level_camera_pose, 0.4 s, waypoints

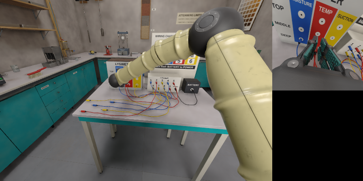R -84 321 786, 16 36 92, 99 -1 -17, 12. Base. Camera 1318, 0 47 88, 100 0 0
R479580446516536592599499483012 B500500500

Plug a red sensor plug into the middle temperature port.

R479581447516536592598499483000
